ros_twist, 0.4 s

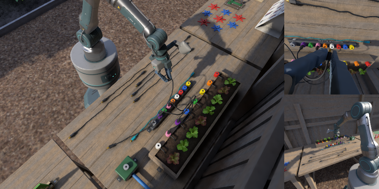R 613 127 183, 36 10 -93, 8 99 14, 13. Base. Camera 944 -373 987, -38 34 -86, 68 73 -1

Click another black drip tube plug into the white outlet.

twist: {linear: {x: 0.034, y: 0.007, z: 0.001}, angular: {x: -0.08, y: -0.50, z: 0.52}}
gripper: {position: 0.009}
cmd_vel: {linear: {x: 0.000, y: 0.000}, angular: {z: 0.000}}
